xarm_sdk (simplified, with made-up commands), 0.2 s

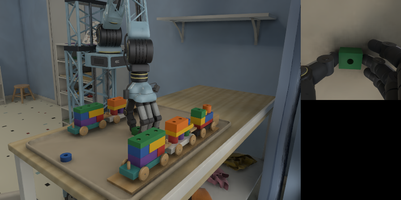R 619 -431 36, 1 -1 -100, 98 -21 1, 37, tips 0 -32 177, 30 38 178, 0 28 179, -30 38 178. Base. Camera 1096 -1063 357, -54 80 -26, 82 57 2
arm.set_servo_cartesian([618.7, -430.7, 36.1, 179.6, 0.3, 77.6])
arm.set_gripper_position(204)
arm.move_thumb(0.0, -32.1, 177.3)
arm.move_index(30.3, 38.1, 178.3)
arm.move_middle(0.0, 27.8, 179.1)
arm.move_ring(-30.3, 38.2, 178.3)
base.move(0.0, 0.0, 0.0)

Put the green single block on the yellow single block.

arm.set_servo_cartesian([618.8, -430.7, 35.2, 179.6, 0.3, 77.7])
arm.set_gripper_position(120)
arm.move_thumb(0.0, -19.9, 174.1)
arm.move_index(30.3, 37.7, 178.2)
arm.move_middle(0.0, 11.0, 174.1)
arm.move_ring(-30.3, 37.8, 178.2)
